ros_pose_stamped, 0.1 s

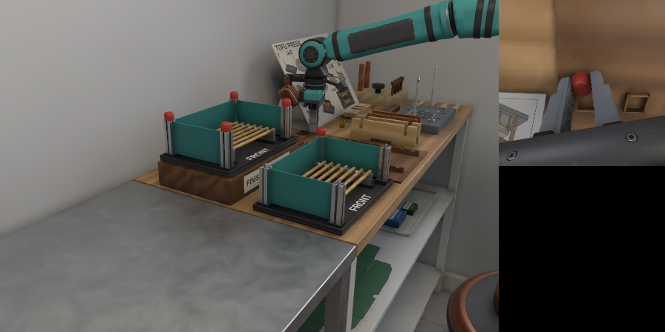R 728 193 32, 0 0 -100, -47 88 0, 20. Base. Camera -117 1295 439, 67 -65 -36, -70 -71 -1
pose: {position: {x: 0.7282, y: 0.1930, z: 0.0324}, orientation: {x: 0.241, y: -0.971, z: -0.001, w: 0.001}}
gripper: {position: 0.0204}
base: {forward: 0.0000, left: 0.0000, turn_left: 0.000}

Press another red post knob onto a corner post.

pose: {position: {x: 0.7079, y: 0.2039, z: 0.0640}, orientation: {x: 0.232, y: -0.973, z: 0.000, w: 0.002}}
gripper: {position: 0.0000}
